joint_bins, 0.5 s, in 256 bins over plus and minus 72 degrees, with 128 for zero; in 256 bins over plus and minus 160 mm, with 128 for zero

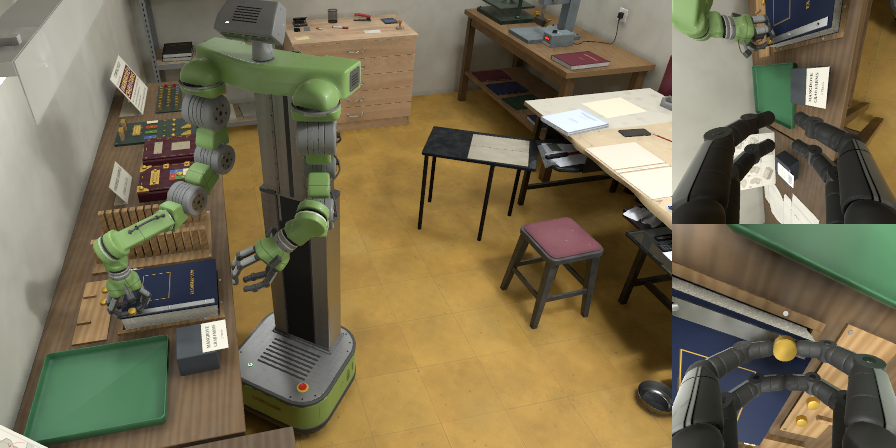R joints 1 -1 54 48 42 -127 71, 535 -214 45, -2 -5 -100, 89 -45 0, 19, tips 19 -16 131, 18 19 131, -18 7 126, -18 -7 126. L joints 26 -34 76 87 103 -138 0, 472 185 278, 46 -59 -67, -41 52 -75, 20, tips 18 18 147, 18 -18 146, -18 -18 146, -18 18 147. Torso joints 767. Base. Camera 1285 895 1208, -72 -38 -58, -46 89 -1

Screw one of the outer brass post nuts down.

127 123 143 114 130 132 229 8 128 126 129 128 130 130 128 130 130 128 125 129 128 128 128 128 128 128 128 40 128 128 128 128 128 128 128 128 128 128 128 128 127 128 128 128
